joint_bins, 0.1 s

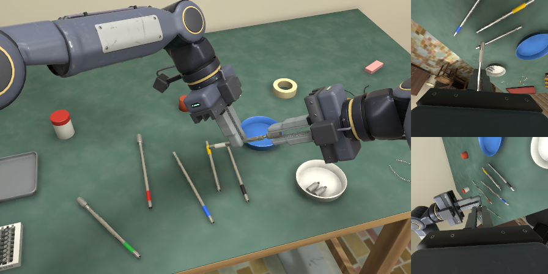R joints 25 61 31 53 11 75 -172, 629 -148 175, 0 85 -53, -31 -50 -81, 11. L joints -16 72 0 39 13 73 101, 630 -75 138, -10 -52 -85, 99 -6 -9, 7. Torso joints 521. Camera 131 -233 655, 65 29 -70, 38 -92 -2

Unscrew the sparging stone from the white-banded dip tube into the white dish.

128 125 125 127 128 131 137 0 127 125 127 134 126 126 124 0 128
